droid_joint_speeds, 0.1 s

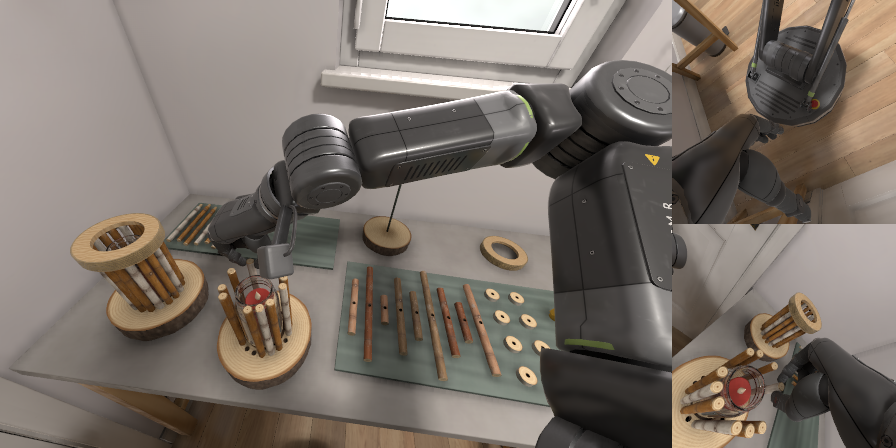R joints 135 38 -107 123 89 -48 29, 432 -30 971, 16 -5 -99, 51 86 4, 4, tips 16 33 124, 16 60 125, 6 45 63, -10 43 56, -22 42 51. L joints 12 62 -43 138 51 -85 -54, 220 262 639, 16 45 -88, 38 79 48, 96, tips 15 12 123, 21 -106 124, 4 -106 125, -13 -107 122, -28 -104 102. Torso joints 180. Base. Head -24 32. Camera 158 -36 1270, 67 -35 -65, -40 -91 7

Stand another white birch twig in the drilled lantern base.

[0.00, 0.00, 0.00, 0.00, 0.00, 0.00, 0.00, 0.94, 0.000, 0.000, 0.000, -0.009, 0.016, 0.000, 0.001, -0.002, 0.014, 0.003, -0.005, 0.019, -0.004, -0.010, 0.010, 0.00, 0.00, 0.00, 0.00, 0.00, 0.00, 0.00, 0.00, 0.000, 0.000, 0.000, 0.000, 0.000, 0.000, 0.000, 0.000, 0.000, 0.000, 0.000, 0.000, 0.000, 0.000, 0.000, 0.000, 0.000, 0.000, 0.00, 0.00, 0.00]
